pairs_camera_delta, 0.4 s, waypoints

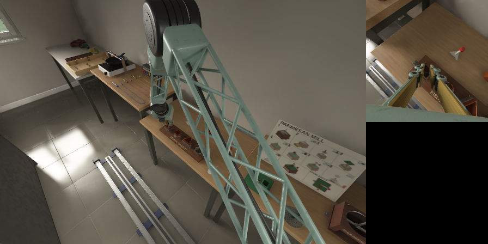R -109 5 1138, 8 34 94, 98 13 -13, 17. Base. Head 14 45. Camera 889, 0 -71 -70

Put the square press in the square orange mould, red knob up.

position x=+0 y=+3 z=+3 rotation rx=+0.1 ry=+0.0 rz=+0.0 grip=-6 | base forward=+0 left=+0 turn_left=+0.0
